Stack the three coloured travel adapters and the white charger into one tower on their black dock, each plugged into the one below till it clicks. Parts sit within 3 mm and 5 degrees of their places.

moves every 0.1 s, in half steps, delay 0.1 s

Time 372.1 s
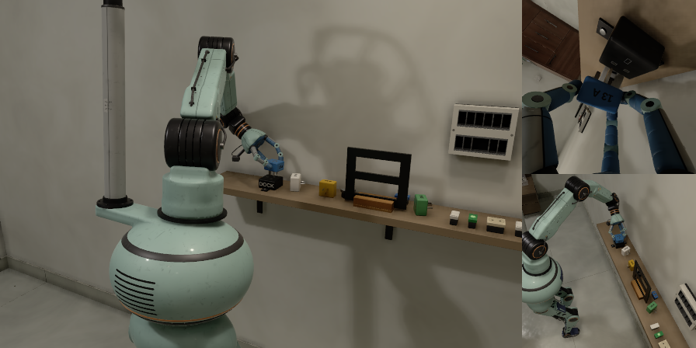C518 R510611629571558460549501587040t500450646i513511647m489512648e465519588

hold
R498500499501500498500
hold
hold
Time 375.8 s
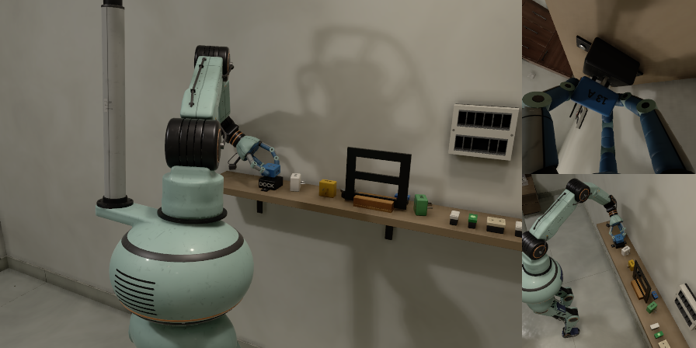C518 R507617634576555466544495589040t500445648i507508646m483507646e461524591

R498524499
R498528499t500513498i509497502m510499499
R498532499t500518497i513495503m514498498
R498528499t500522496i517491503m517495496
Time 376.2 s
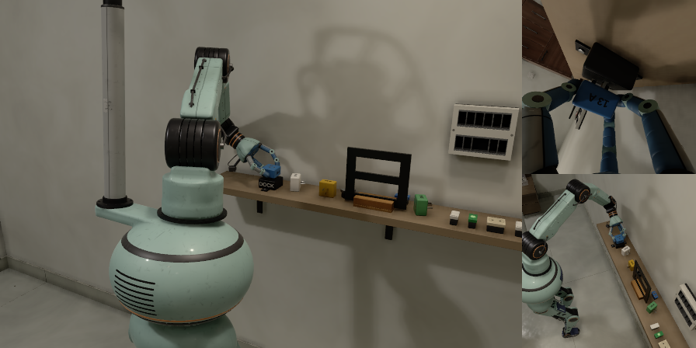C518 R507620633576555466544495590040t500448647i509511646m486512648e461525591

R500520500t500524495i518488502m516488493
Rt500527494m511483491
Rt500530494i519488503m505479491
hold
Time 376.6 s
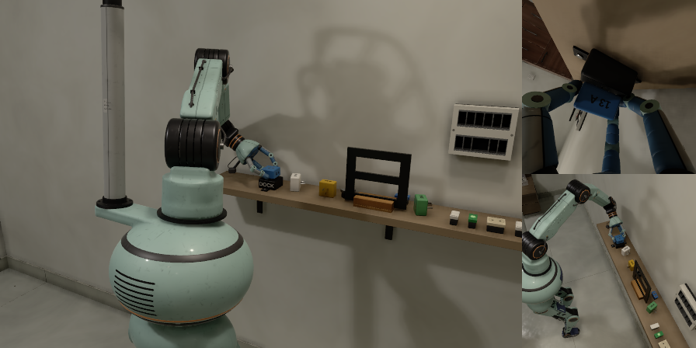C518 R506620633576556466545493589037t500450646i508512646m493512648e461526592

Rt500504501i505492501m493492498
R502518501500500500500t500507501i509487501m490488497
R500518500t500511501i512485502m488485496
R500512497t500518500i517487504m491483495
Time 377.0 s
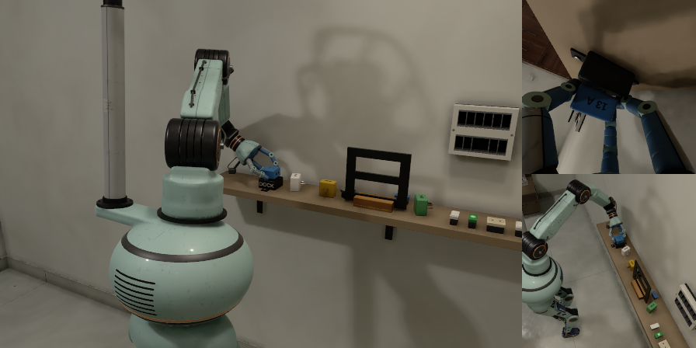C518 R506622634576556466545494589038t500446647i503510644m486509646e461527592

R500504494t500524497i523490505m495482495
R500496494t500530495i527493506m499480497
R501494496
R500494497
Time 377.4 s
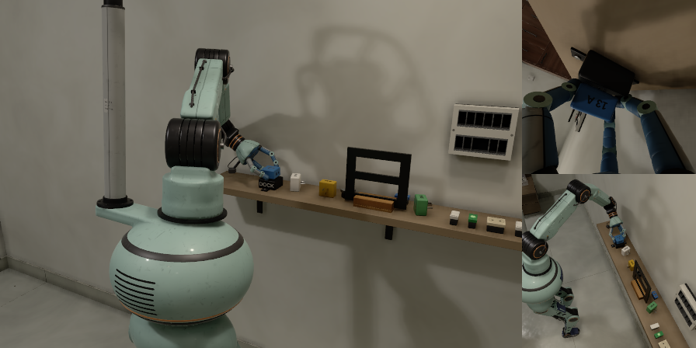C518 R506621634576556466545493589039t500448648i507510646m486510647e461526592

hold
R500498497
Rt500510498i506493499m503494499
Rt500514496i508490498m505491498
Rt500519494i509487497m505488497
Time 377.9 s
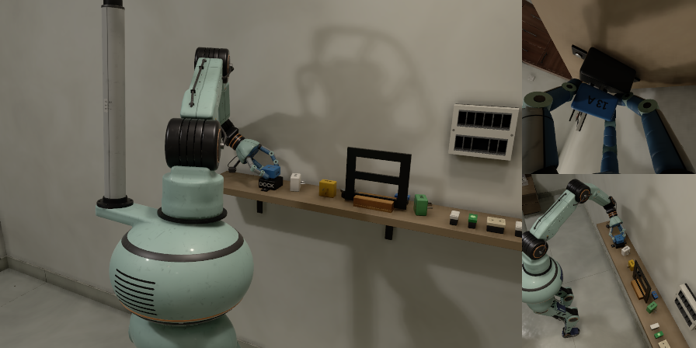C518 R506620634576556466545493589040t500448648i510510647m487511647e461525591

Rt500523493i510484497m504483495
Rt500506498i509486497m493495498
Rt500486501i508486498m486499498
Rt500485500i508487499m486499498
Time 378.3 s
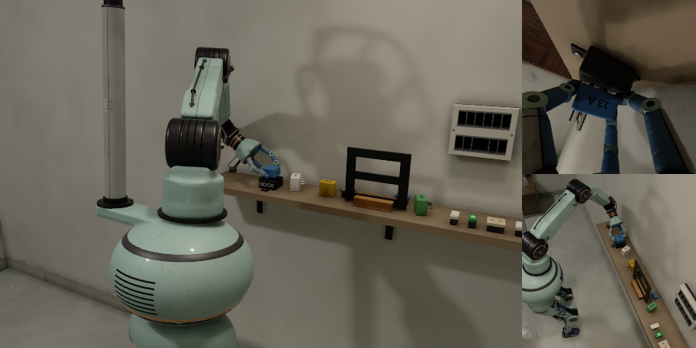C518 R507620634576556467545492589040t500447645i511510645m489511646e461525591

Rt500484500i507488502m485503500
Rt500488500i505491503m486510502
Rt500496501i503493503m494512504
Rt500502501i502495503m505505503
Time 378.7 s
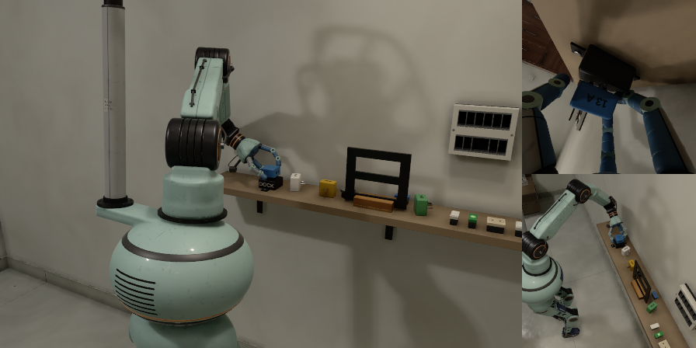C518 R507620634576556467545493589065t500427646i512508647m470516647e461525591

Ri502497501m510498501
R498504496i502498498m510495499
Rt500501500i504499497
Ri506500497
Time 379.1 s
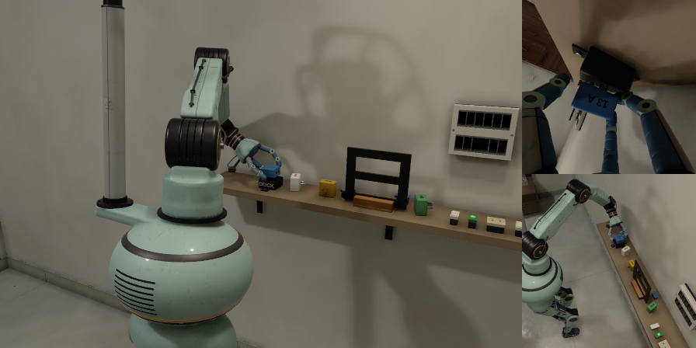C518 R506620634576556466545493589059t500430646i510510648m478518649e461525592

Ri506499497
Ri504498498
Ri503496500
R495494503500500503500i501495503
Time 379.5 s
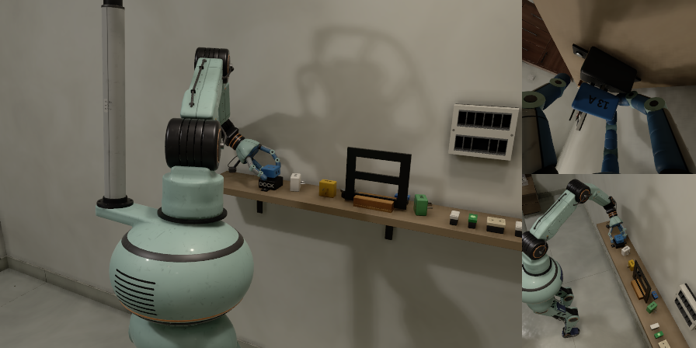C518 R507620633576556466545493589059t500431646i512512643m481516648e461525592

R492486506502502507500i495491502
R487476509511508518500i492490500
R485468511521514531500i490492500
R485464505530522547500i489493497
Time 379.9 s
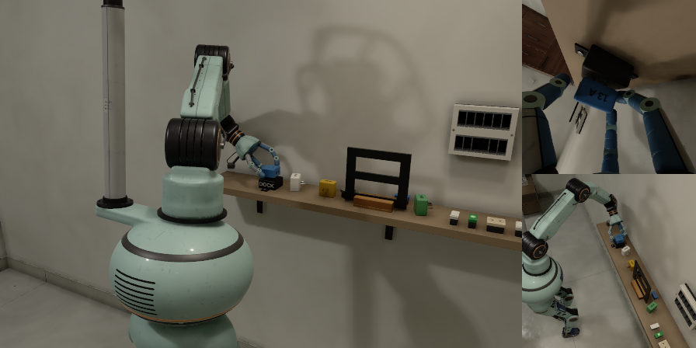C518 R505617635571562466548493588057t500431646i512509648m481516648e462522590

R488466495537526558500i491496495
R499470483540528564500i497500496
R509474471543528563500i507502498
R517482468538524551500i513501499
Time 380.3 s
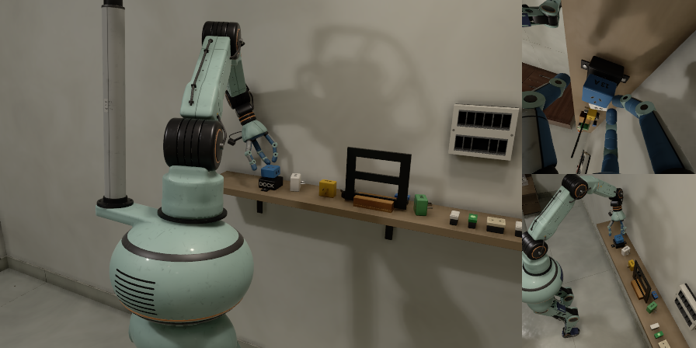C518 R502611635534591477565495575056t500431646i506512647m481516648e471505578

R523490470533522539500i509499499m499499500
R521496479522516527500i502498500m498498499
R513498488512508513500i498497500m497498499
R507500495506504505500i497497501
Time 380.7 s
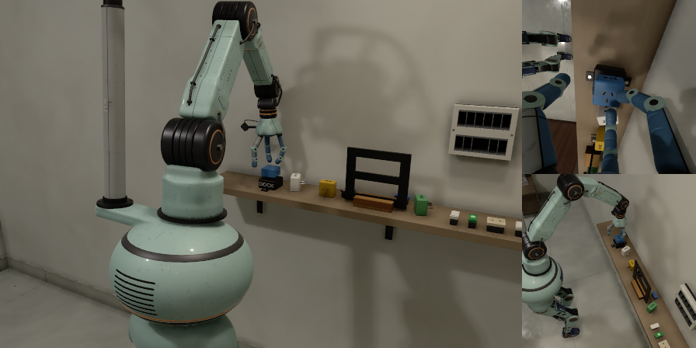C518 R505609629501600498578500563059t500431646i515510646m480514647e481494564

hold
hold
Ri500499500
Rm499499500
hold
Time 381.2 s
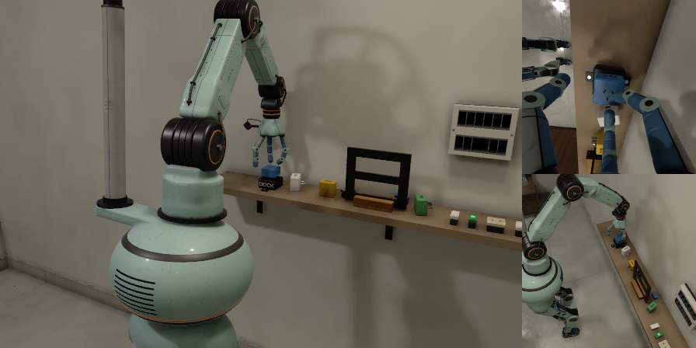C518 R506609629500600500578500562058t500431646i513508647m477513647e481494564

R498502499
hold
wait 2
Rt500528500m510495500
Rt500534502
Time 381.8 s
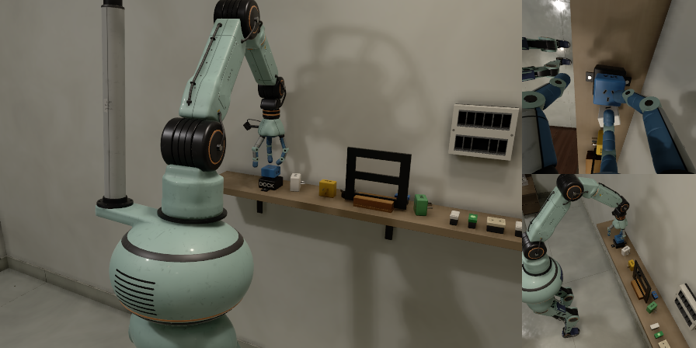C518 R505609628500600500578500562057t500432647i513508647m477513647e481494564

Rt500529502
Rt500524500
Rt500522498
hold
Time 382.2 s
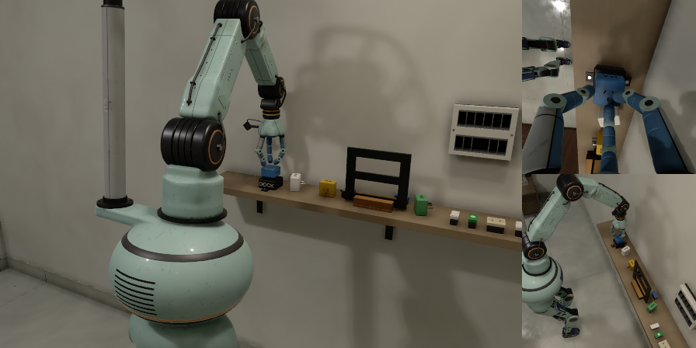C518 R505609628500600500578500562021t500476648i513508647m487508647e481494564

hold
hold
Rt500501500
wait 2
R500504500
R500510500
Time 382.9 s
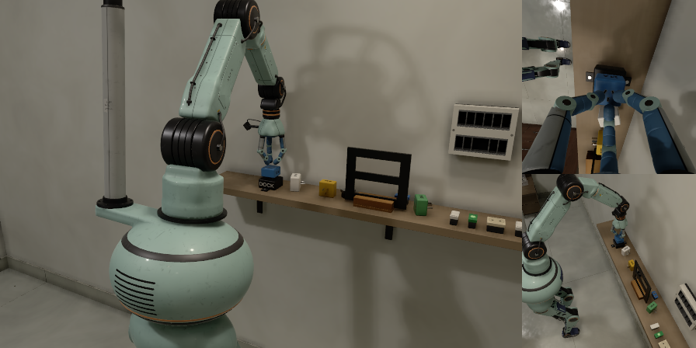C518 R505609628500600500578500562015t500484647i513508647m487508647e481494564

R500514500
R500514500
R500514500
R500516500m499500500
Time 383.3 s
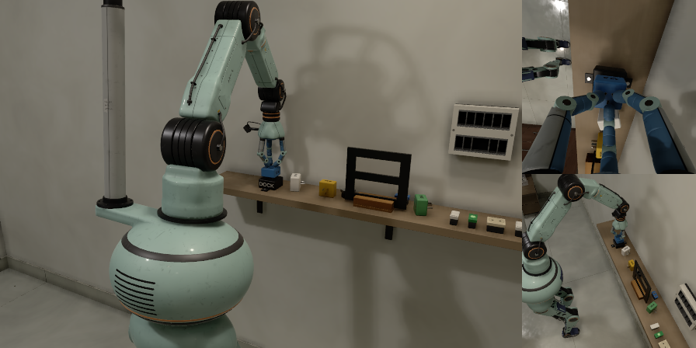C518 R506612629500600500578500562015t500484647i513508647m487508647e482495565

R498520499
R498524499m498500500
R500526500499500502500i501501501
R500526500t500500501m498500501
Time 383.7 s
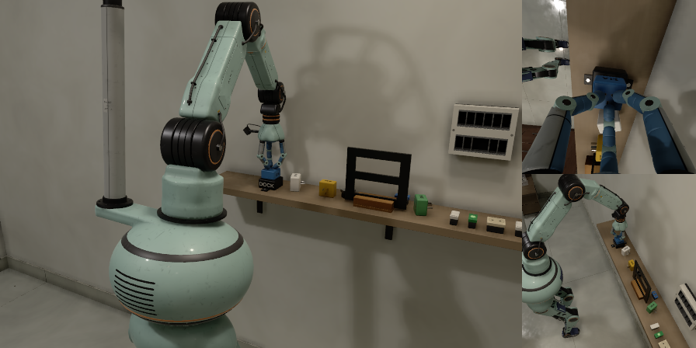C518 R505614628500600500578500562014t500485646i513508646m487508646e482496566

R500534500t500500502i502501502m497500502
R500540500m497500503
hold
Rt500498501i501499501m500499501
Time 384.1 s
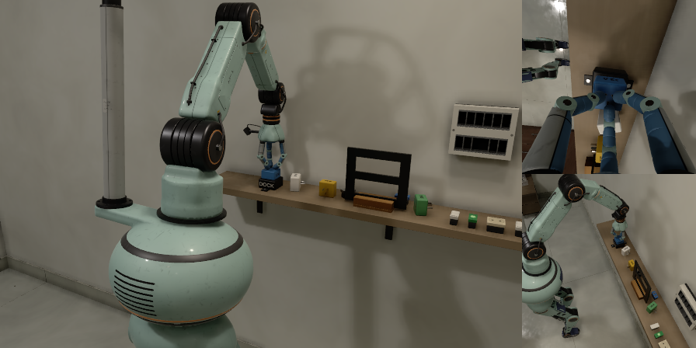C518 R505614628499600500578500562014t500486646i513508646m487508646e482496566

Rt500497501
R500538500t500496501i502498501m499498502
R500528500t500496502i502499502
R498514499t500497503i503500503m498499504
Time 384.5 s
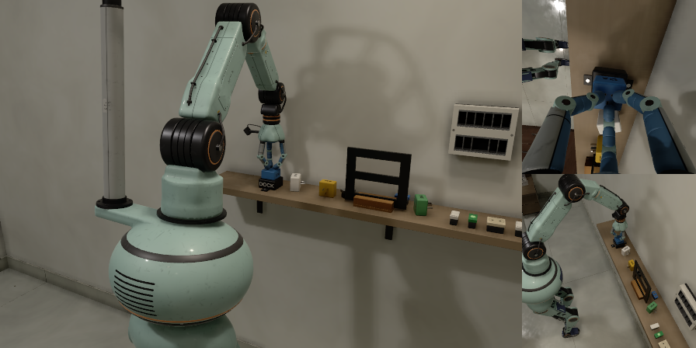C518 R506614629500600500578500562014t500484646i513507646m487507646e482496566

R498498499
R498488499t500501500i501502500m499502500
R498488499t500503498m498502498
R500492500
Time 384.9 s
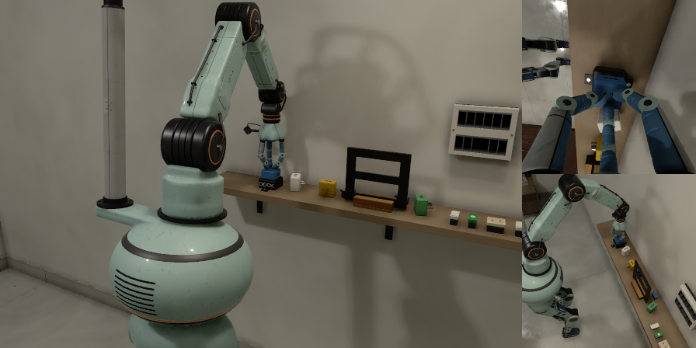C518 R505612628499600499578501562017t500482648i515507648m486507648e482495565

Rt500501500m500500499
hold
hold
R503494497m500500501
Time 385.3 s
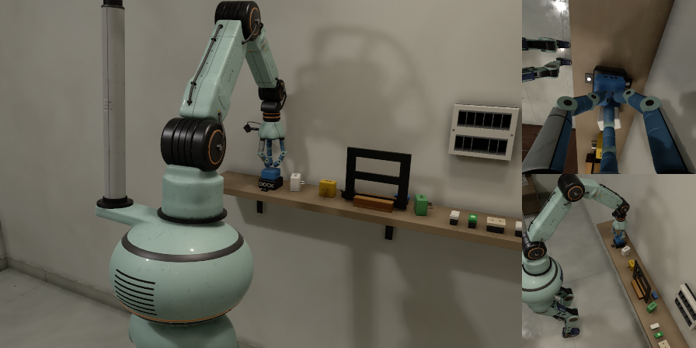C518 R505611628499600500578501562015t500485647i514508647m487508646e482495565

R508486494498504499500i500499500
R524478484498514496500
R543476474500522494500
R564480460499530492500
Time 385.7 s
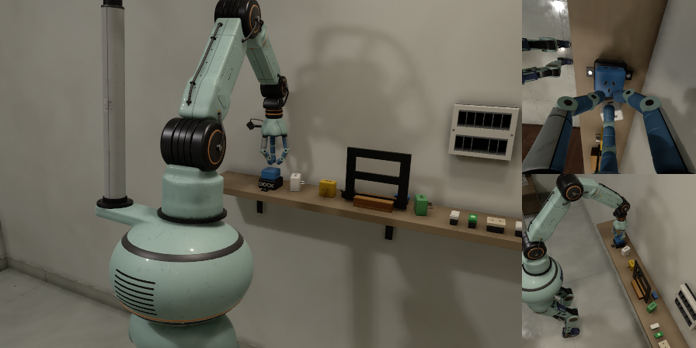C518 R509608626501600499583499556015t500485647i514508647m486508647e482493563

R578488449498538490500
R584496443496538489500
R588500441496538489500
R584504443496536489500
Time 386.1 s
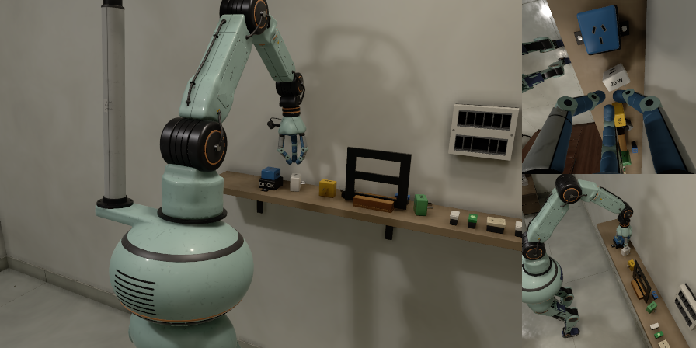C518 R527605615508600496594494532015t500485647i514507647m486508647e486491557

R577506445496534489500
R566508451498528490500
R552506461499522492500
R536504473500514494500
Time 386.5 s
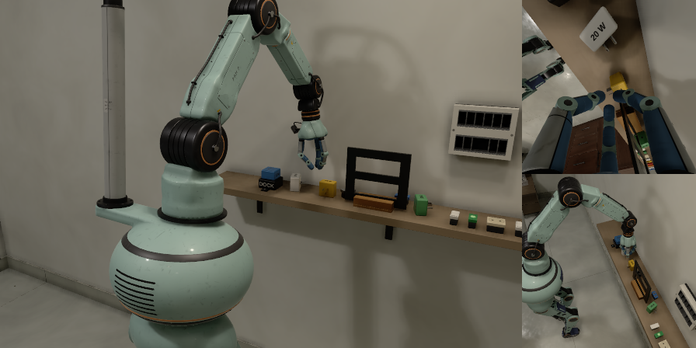C518 R543607603513599493599487509015t500485647i514507647m486508647e492491554

R520502486500508497500
R507502495498504499500
R501500498
hold
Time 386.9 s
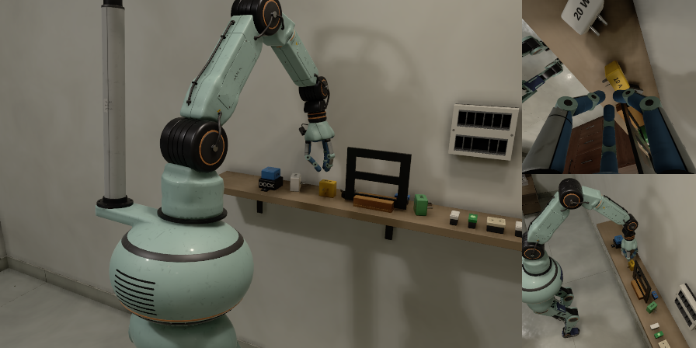C518 R547607601515599491599486503015t500485647i514507647m486508647e494492553

hold
Rt500498500i510507500m499501500
Ri514509501
Ri515509501
Ri517510501
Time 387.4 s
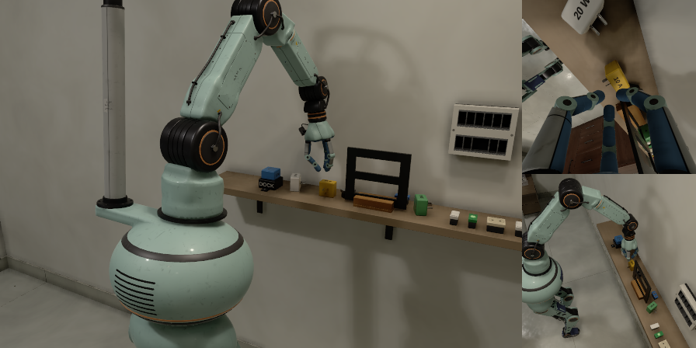C518 R547607601515599491599486504025t500483647i524514647m486509647e494492553

Ri517510500
Ri515509499
hold
hold
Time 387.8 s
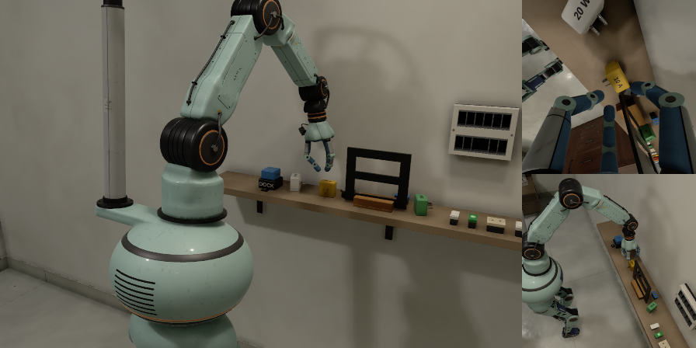C518 R547607601515599491599486504039t500483647i542524647m485509647e494492553

hold
hold
R501512498
R503522497500498500500
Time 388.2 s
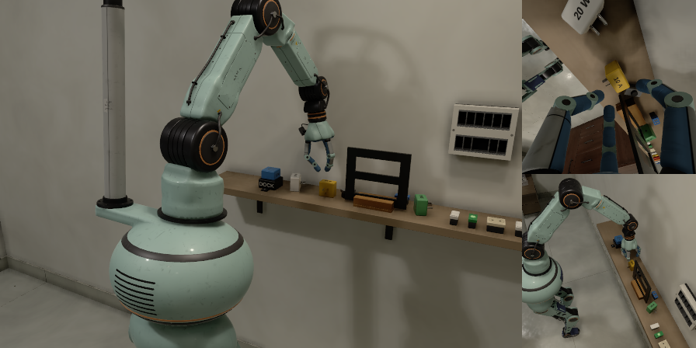C518 R547608600515599491599485504042t500483647i545526647m485509647e494492554

R504528495
R505528497
R505530497
R504530498
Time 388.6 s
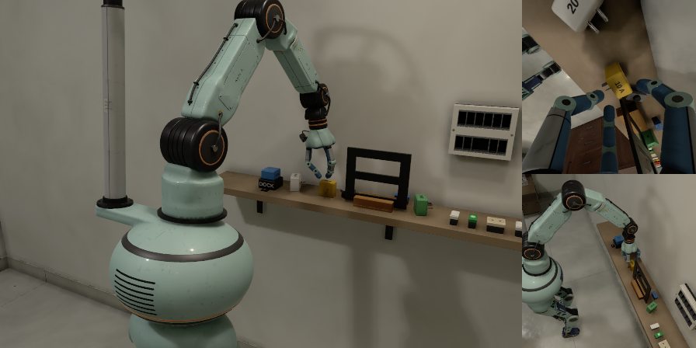C518 R548614600515599491599486505042t500483647i545526647m485509647e497495556

R506528500
R507524501
R507522501
R504518501
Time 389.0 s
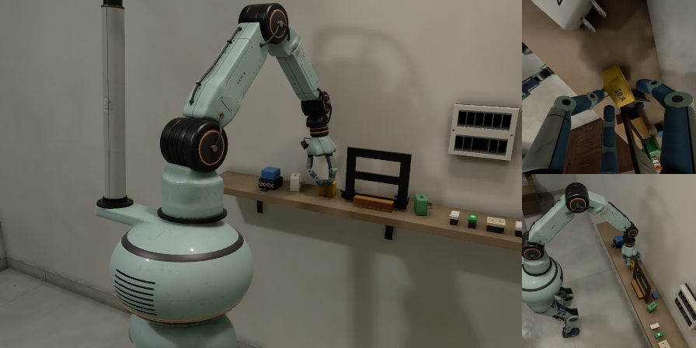C518 R549620600515599491599486505042t500483647i545526647m485509647e499498558

R502512501
R502508501
R502504501
R502502501
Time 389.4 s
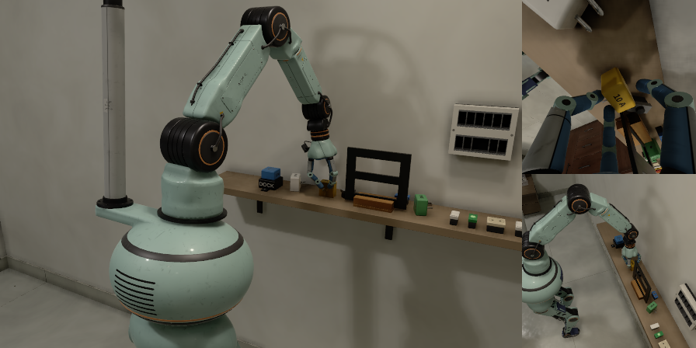C518 R550622600515599491599486505042t500483647i545526647m485509647e500499559

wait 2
Ri491494500
Ri482489500
Ri483490500
Ri486492500
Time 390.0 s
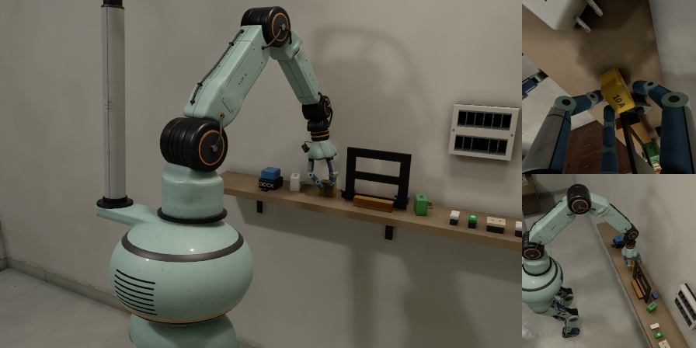C518 R550622600515599491599486505033t500483647i534519647m485509647e500499559

Rt500500499i484491498
Rt500500499i482490497m501501499
Rt500501498m502502498
Rt500503498i485491496m504504498
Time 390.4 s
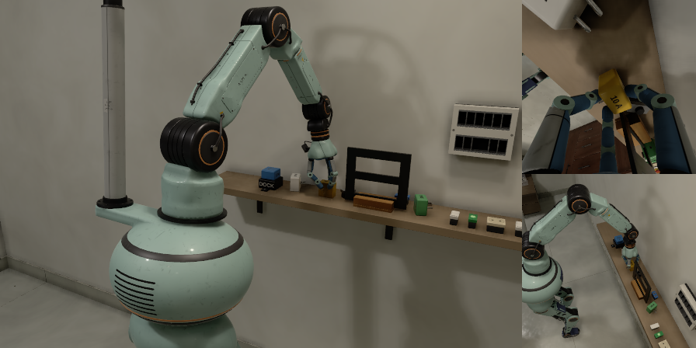C518 R550622600515599491599486505031t500481647i528517649m483507647e500499559

Rt500505498m507507498
Rt500506498m509509498
hold
hold
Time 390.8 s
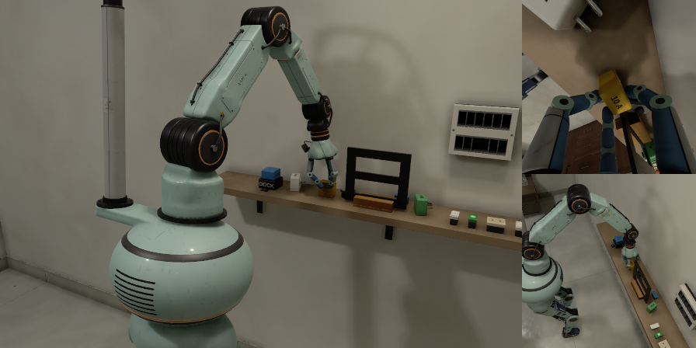C518 R550621600515599492599485504030t500483646i529518649m484509646e500499559

R500494500
R497486500500496500500
R490468505500488500500
R479450509500476500500
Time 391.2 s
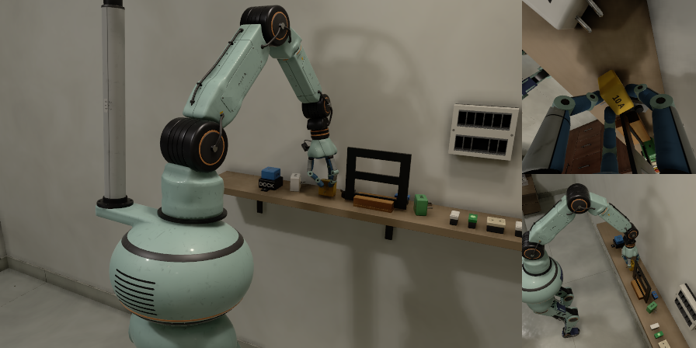C518 R550620600515599492599485506030t500484646i530518650m485511646e499498558

R462436517500460500500
R445430527500446500500
R433434538500436500500
R424446545500434500500
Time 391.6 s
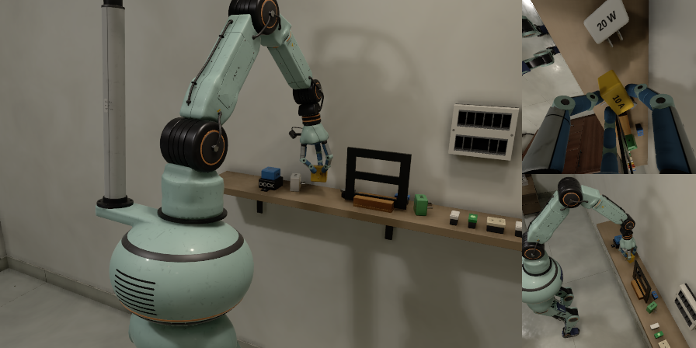C518 R540605605517598498591485539030t500484646i530518650m485511646e488488552

R416458554502434501500
R412470556500436503500
R411480558500438503500
R409488559502436501500
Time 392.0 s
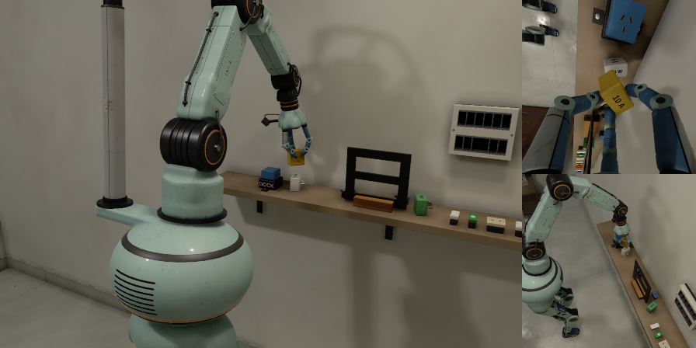C518 R524598615517598505566485574030t500484646i530518650m485511646e481484550

R408498558502436501500
R408510555500438503500
R412522553502438501500
R410534552502436501500
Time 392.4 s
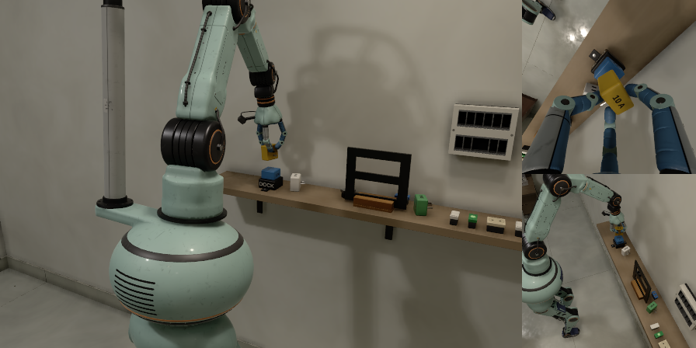C518 R501598629511599513518485597030t500484646i530518650m485511646e474485554

R415544546500436500500
R421550543500438500500
R430554538500444500500
R440554530500448500500
